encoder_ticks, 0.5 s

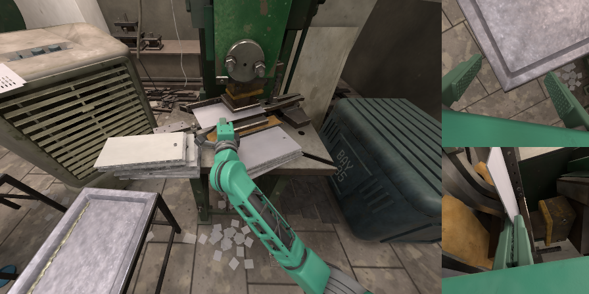R joints 0 -24 53 91 102 60 -57, 566 -404 876, 72 -69 0, 0 0 100, 1. L joints 13 -27 64 90 132 138 116, 449 321 708, 34 0 -94, 0 -100 0, 104. Torso joints 6. Base. Head -47 47. Camera 254 -58 1229, 46 -50 -73, -73 -68 0
2051,1778,2657,3081,3210,2732,1401,1,2196,1744,2773,3076,3550,3620,3373,104,6,0,0,2048,1510,2583

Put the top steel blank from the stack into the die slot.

2051,1778,2656,3081,3209,2730,1403,14,2196,1744,2773,3075,3550,3620,3373,104,6,0,0,2048,1510,2583
